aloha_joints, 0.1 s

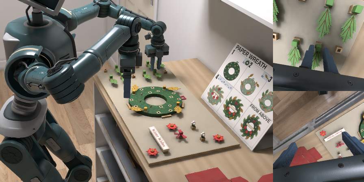R joints 127 57 -97 114 -62 103 -120, 363 -235 1150, 0 0 -100, 0 100 0, 110. L joints 94 60 -108 82 92 -78 -49, 497 412 900, -2 5 -100, 94 34 0, 22. Torso joints 396. Base. Camera 373 -1370 1778, 2 87 -50, 100 0 3
[1.645, 1.047, -1.884, 1.425, 1.610, -1.366, -0.854, 0.20, 2.215, 0.987, -1.699, 1.995, -1.074, 1.796, -2.099, 1.00, 0.396, 0.000, 0.000, 0.000]

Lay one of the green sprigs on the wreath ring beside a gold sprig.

[1.620, 1.043, -1.885, 1.419, 1.603, -1.341, -0.846, 0.13, 2.215, 0.987, -1.699, 1.995, -1.074, 1.796, -2.099, 1.00, 0.396, 0.000, 0.000, 0.000]
